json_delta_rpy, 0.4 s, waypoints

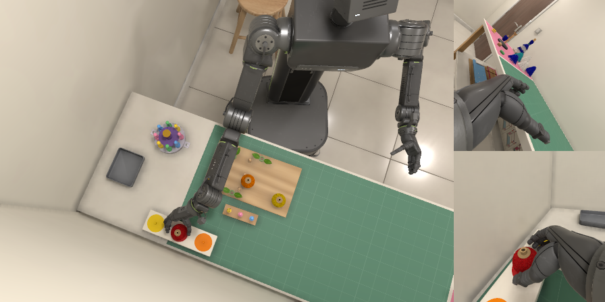R 663 -483 53, 72 -9 -69, -13 -99 -1, 64, tips 12 1 105, 18 77 106, 3 77 105, -10 78 102, -23 78 90. L 382 333 77, 77 -64 10, -64 -76 8, 81, tips 13 10 103, 18 -89 104, 3 -89 105, -11 -90 102, -24 -88 86. Base. Camera 647 -285 1384, -21 -2 -98, -4 100 -2

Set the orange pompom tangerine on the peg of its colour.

{"right": {"position": {"x": -56.5, "y": 40.0, "z": 42.1}, "rotation": {"roll": 0.0, "pitch": -0.4, "yaw": 0.5}, "thumb": {"thumb_x": 0.1, "thumb_y": -0.5, "thumb_z": 0.0}, "index": {"index_x": 0.0, "index_y": 0.2, "index_z": 0.0}, "middle": {"middle_x": 0.0, "middle_y": 0.2, "middle_z": 0.0}, "ring": {"ring_x": 0.0, "ring_y": 0.2, "ring_z": 0.0}, "little": {"little_x": 0.1, "little_y": -0.1, "little_z": -0.2}}, "left": {"position": {"x": -1.1, "y": -0.2, "z": 0.3}, "rotation": {"roll": 0.0, "pitch": -0.1, "yaw": 0.0}}, "base": {"forward": -0.2, "left": -0.3, "turn_left": 0.0}}
